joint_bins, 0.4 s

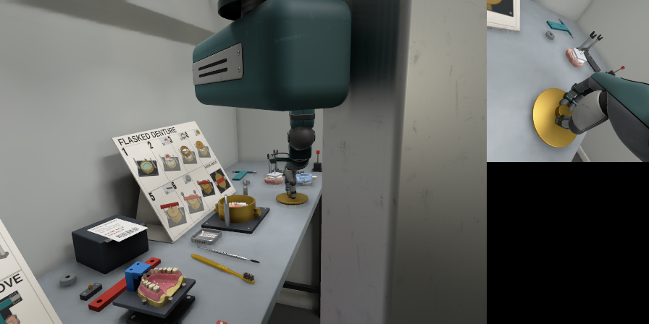R joints 23 77 92 -26 -2, 575 -208 25, 0 -2 -100, 93 -37 0, 17, tips 15 31 124, 24 64 125, 5 63 125. Torso joints 891. Base. Camera -308 299 364, 91 -35 -22, -37 -93 -4

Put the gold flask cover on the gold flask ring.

128 119 137 128 128 5 128 128 128 128 128 128 128 128 128 128 128 128 128
